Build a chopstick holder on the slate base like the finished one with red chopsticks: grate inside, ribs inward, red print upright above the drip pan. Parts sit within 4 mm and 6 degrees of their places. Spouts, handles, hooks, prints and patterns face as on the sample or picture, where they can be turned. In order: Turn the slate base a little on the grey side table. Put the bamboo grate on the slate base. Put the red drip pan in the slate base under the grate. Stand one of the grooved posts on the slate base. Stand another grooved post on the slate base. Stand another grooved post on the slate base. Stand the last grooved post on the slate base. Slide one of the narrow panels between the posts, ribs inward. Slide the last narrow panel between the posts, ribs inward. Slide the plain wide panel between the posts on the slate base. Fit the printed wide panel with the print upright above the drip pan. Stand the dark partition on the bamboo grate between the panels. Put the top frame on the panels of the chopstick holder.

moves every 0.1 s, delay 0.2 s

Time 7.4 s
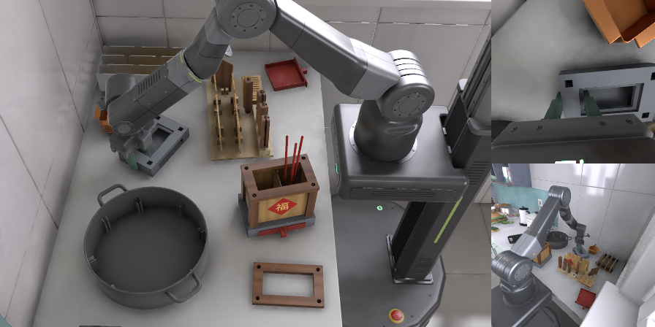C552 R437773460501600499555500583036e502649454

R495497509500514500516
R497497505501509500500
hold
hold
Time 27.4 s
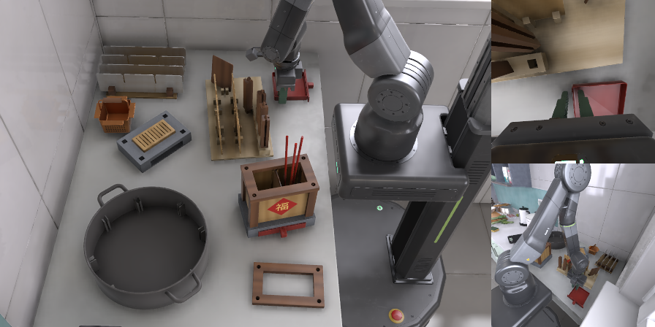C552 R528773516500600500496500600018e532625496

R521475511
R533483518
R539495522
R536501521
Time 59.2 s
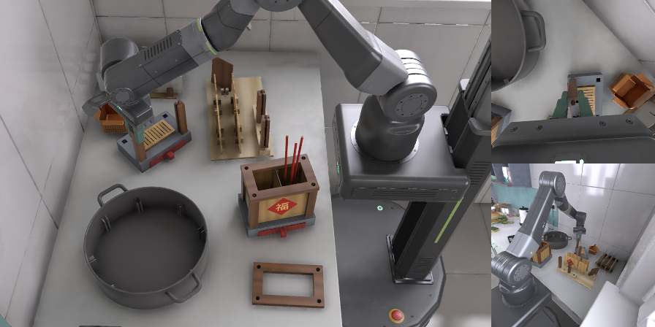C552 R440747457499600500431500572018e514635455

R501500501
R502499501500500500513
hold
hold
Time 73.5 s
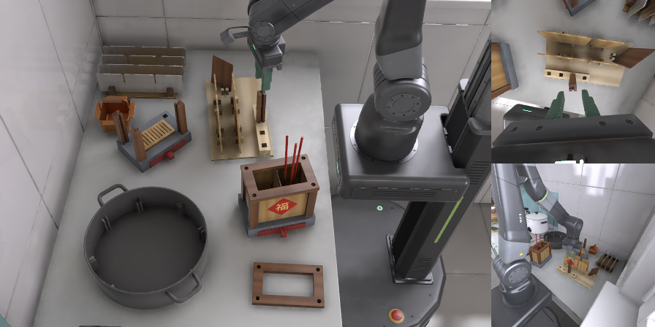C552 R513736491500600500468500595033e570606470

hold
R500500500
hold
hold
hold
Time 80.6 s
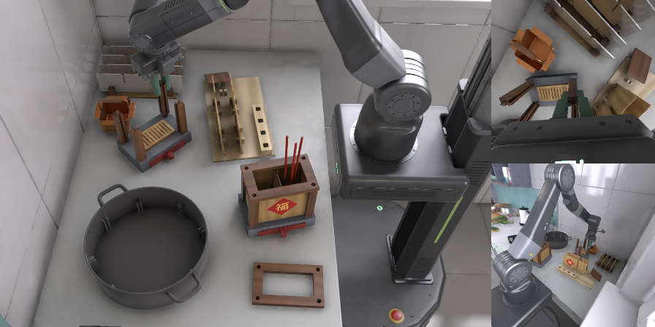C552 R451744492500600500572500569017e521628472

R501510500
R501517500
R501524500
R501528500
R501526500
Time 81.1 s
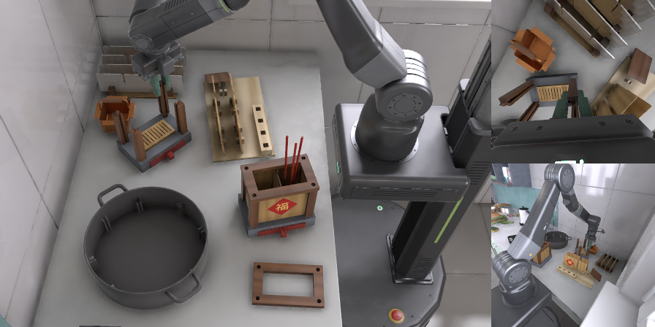C552 R451744492499600500572500569017e521628472

R501523500
hold
hold
R501511500
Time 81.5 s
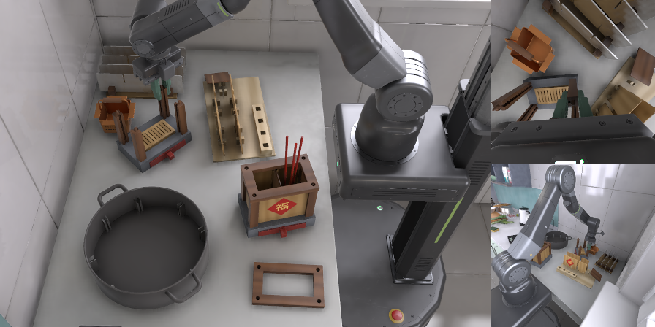C552 R451747492499600500572500569017e519630472

R501503500
R501501500
R501500500500500500513
R501499500
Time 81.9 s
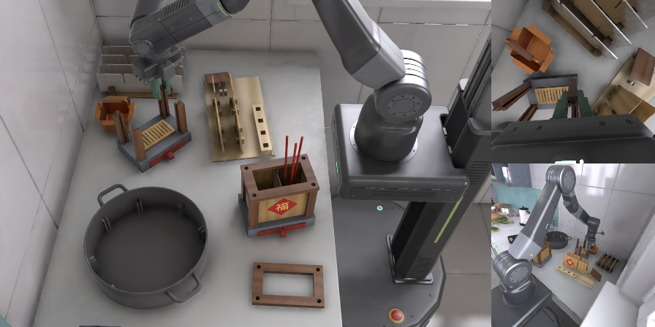C552 R451747492499600500572500569017e520629472

hold
hold
hold
hold
hold
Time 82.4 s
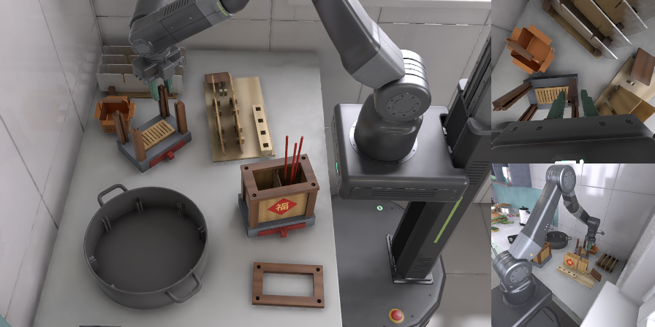C552 R451747492499600500572500569030e520629472

hold
R501493499
R502486500500501500493
R507477502500503500500
R514473505500507500500
R529482510500515500500
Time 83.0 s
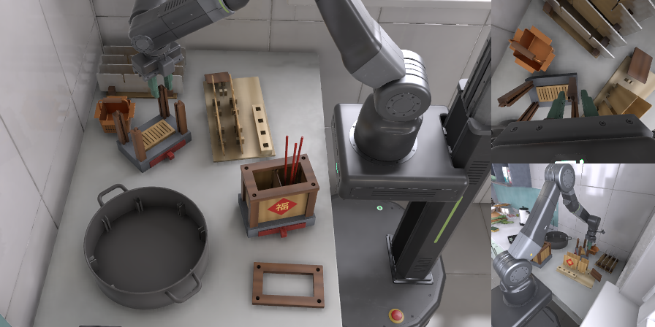C552 R451743492500600500573500568030e521628472

R541494514500521499500
R545499515500523499500
R544501516500523500500
R542508515500522500500
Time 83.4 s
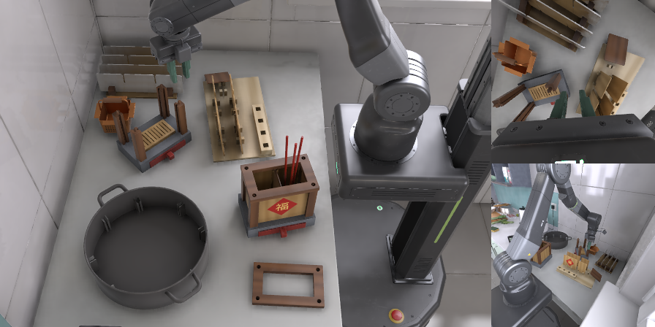C552 R465737497500600500588500548023e532621474

R538516513500520499500
R525523508500513499500
R513525503500506500500
R505519501
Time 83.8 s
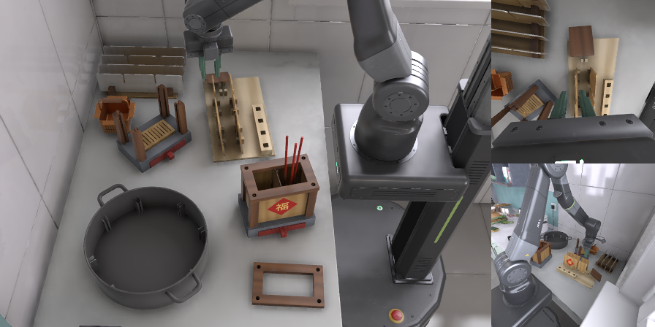C552 R482742504501600500598499518023e540616477

R502511500
R501505500500500500500
R501502499
hold
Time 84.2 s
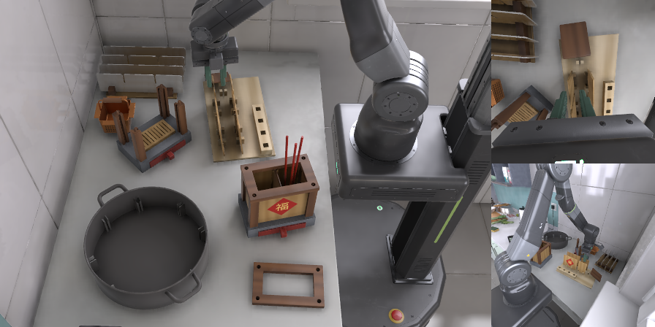C552 R484750505501600500599499515023e536619478

hold
hold
R500502500
R499505500
R500506500
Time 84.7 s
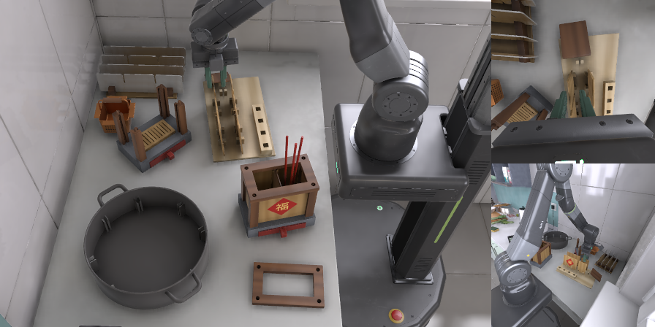C552 R484750504501600500599500515023e535619478

R501506500
R502505500
hold
hold
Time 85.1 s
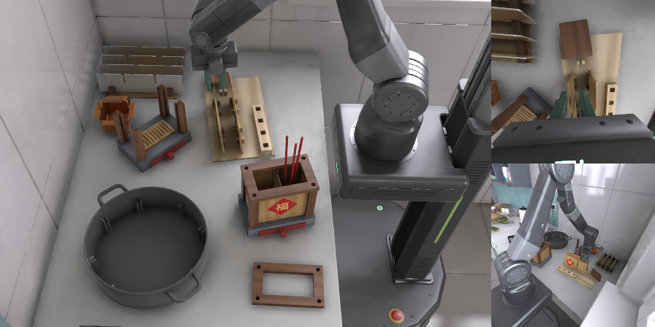C552 R484753505501600500599499515023e533620479

R501500499500500500477
hold
R501499500
hold
hold
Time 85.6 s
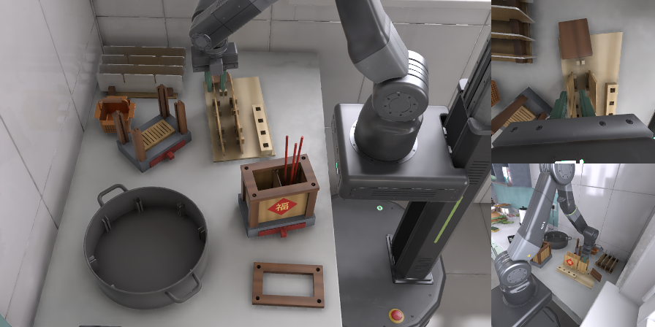C552 R484753504501600500599499515021e532621479

hold
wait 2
R501491499
R501481499
R501466500
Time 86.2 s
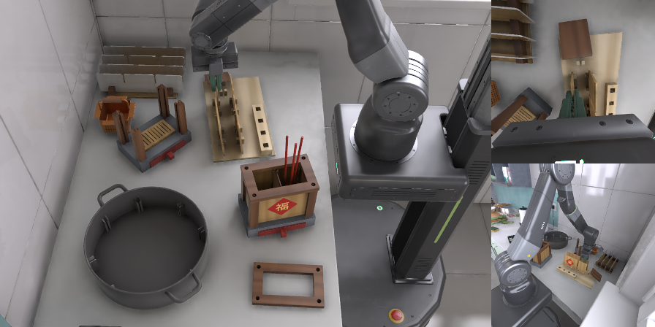C552 R484753505501600500599499515002e533621479

R501455500
R499449498500499500500
R494449495500496500500
R482458487500488500500
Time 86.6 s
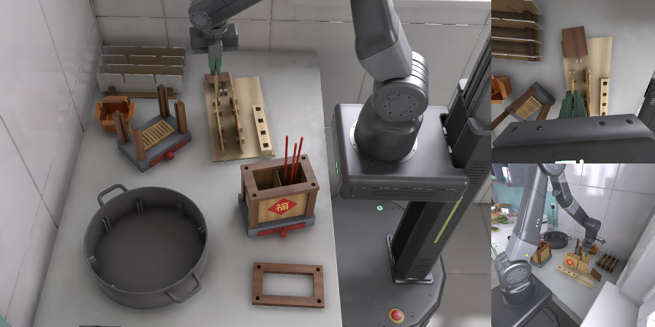C552 R484737504500600500599500515002e543615477

R469470479500480500500
R460484473500475500500
R458496471500472500500
R460502473499474500500
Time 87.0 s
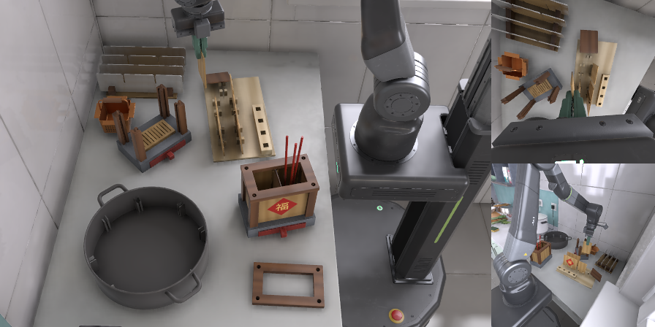C552 R474720498500600500593500537002e549612473

R466504477499478500500
R481508486500487501500
R495510495500496501500
R501511499
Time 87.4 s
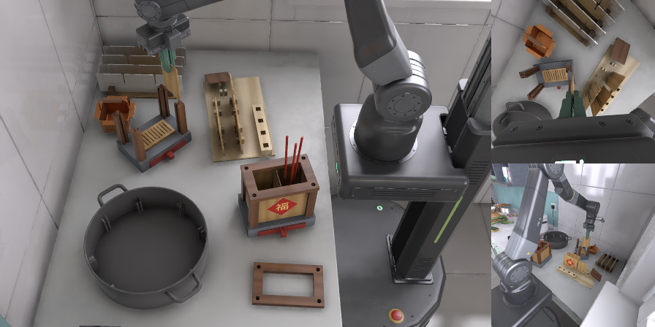C552 R457721486501600500574499568002e537617469

hold
hold
hold
R501510500500500501500
R501511499
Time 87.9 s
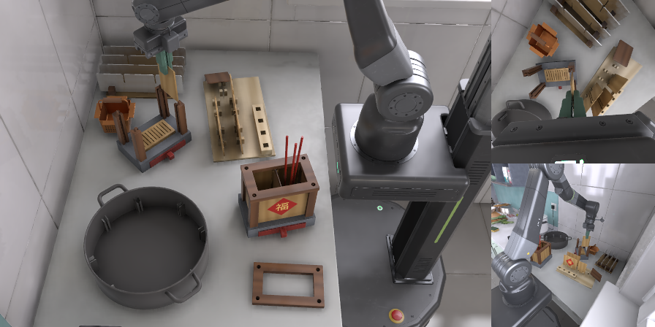C552 R457721486501600500572500569002e535618469

hold
hold
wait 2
R502511499500502501500
hold
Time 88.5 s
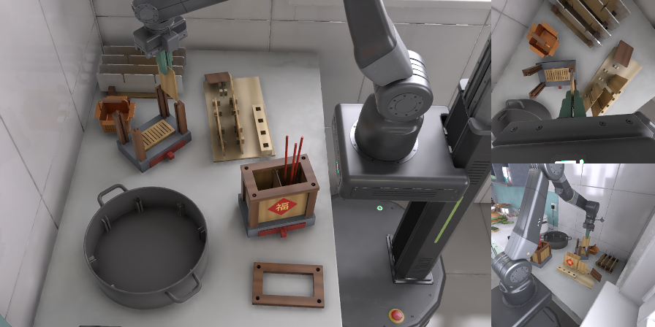C552 R457721486501600500572500570002e535618469

hold
hold
R502510499500501502500
hold
R501511499
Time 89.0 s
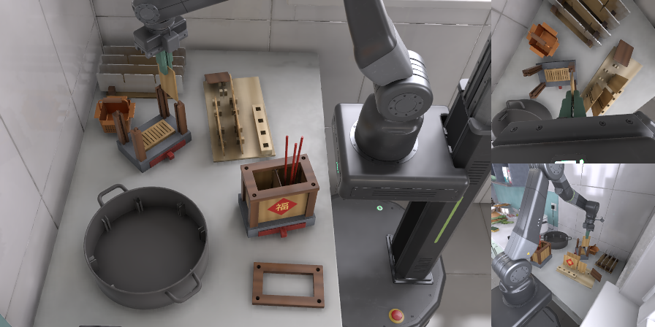C552 R457721486500600500572500569002e536618469

hold
hold
hold
R501506500
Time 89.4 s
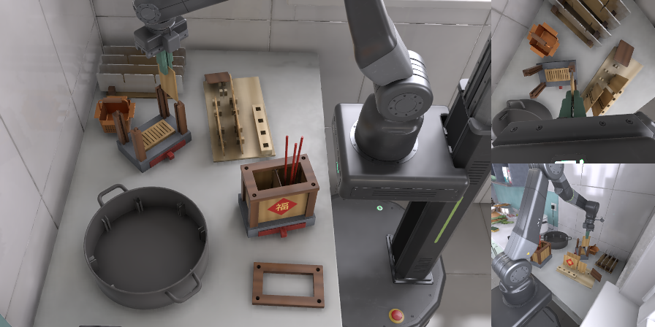C552 R457721486500600500572500569002e536618469

R502494500
R502488500
R502490500
hold
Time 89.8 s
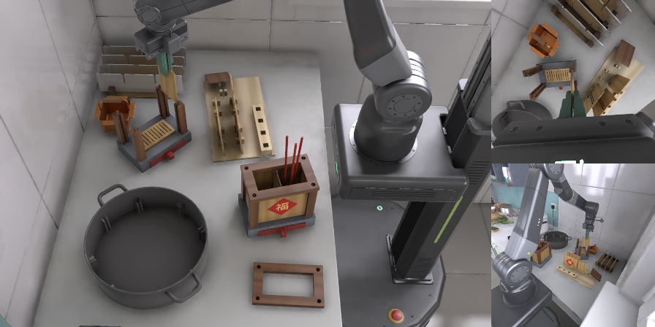C552 R457721485499600500573501569002e537618469

R501498500
hold
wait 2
R501501501
R501503501
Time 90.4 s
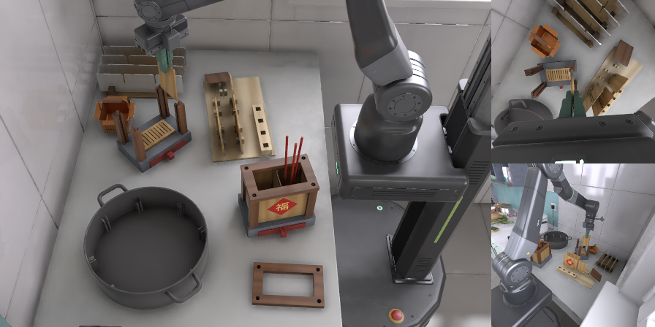C552 R457720486499600500573501568002e538617469

R501505501
R501505500
R501505500
R501505500
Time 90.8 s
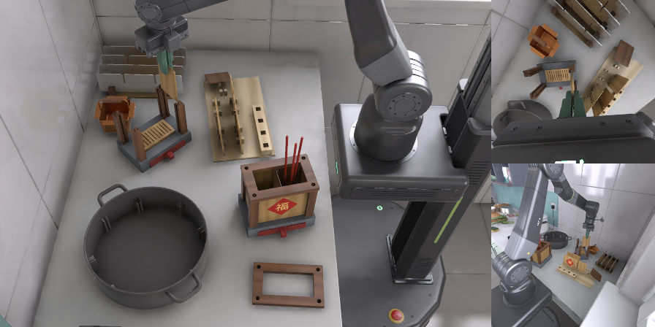C552 R457721486499600500573501568002e537617469

hold
hold
hold
R501506500
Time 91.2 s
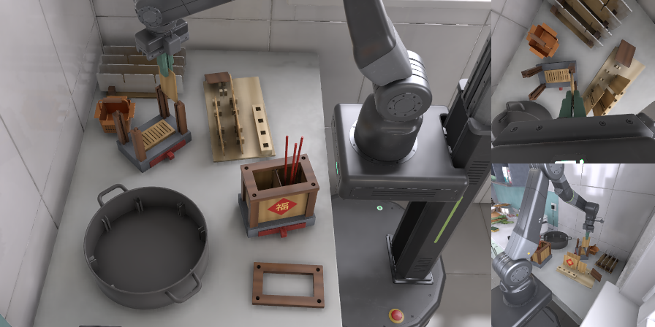C552 R457723486499600500573501568002e536618469

R501514500
R501523500
R501530500
R502534500
R502533500
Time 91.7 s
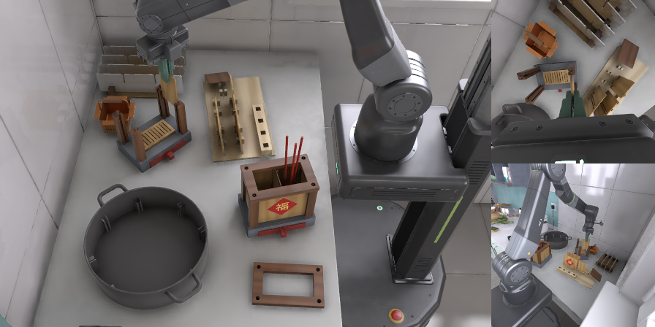C552 R457729486499600500573501568002e533620469

R501526500
R501519500
R501512500
R501507500
